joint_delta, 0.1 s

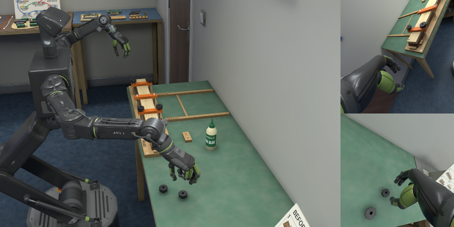R joints 99 78 -93 52 89 -60 -3, 481 -696 90, -1 0 -100, 92 -39 -1, 44, tips 15 17 124, 24 76 125, 7 76 125, -10 40 66, -21 39 59. L joints 146 98 -119 107 105 -83 -22, 369 435 152, 0 1 -100, -82 58 0, 37, tips 15 -21 124, 23 -73 125, 6 -73 125, -10 -40 66, -22 -39 60. Torso joints 336. Base. Camera 235 -1685 916, 17 86 -48, 98 -20 0

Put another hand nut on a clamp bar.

R450509494514520554506500t500500500r500500500l501500499 L500500500500500500500499t500500500i500500500m500500500r500500500l500500500 B500500500
